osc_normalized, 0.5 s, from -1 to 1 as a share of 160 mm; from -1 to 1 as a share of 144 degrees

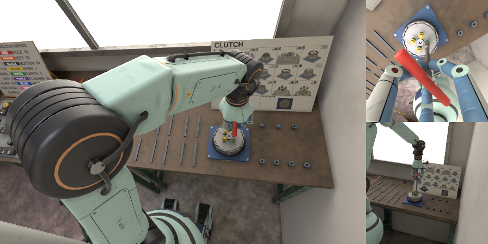R 329 -229 214, 0 0 -100, -91 -42 0, 5, tips 0 -9 146, 10 5 146, -9 5 146. Base. Camera 21 -212 810, 45 23 -87, 15 -97 -18

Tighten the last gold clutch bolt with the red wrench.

[0.005, -0.002, 0.005, 0.000, 0.000, -0.328, 1.00, 0.000, 0.000, 0.000, 0.000, 0.000, 0.000, 0.000, 0.000, 0.000, 0.000, 0.000, 0.000]
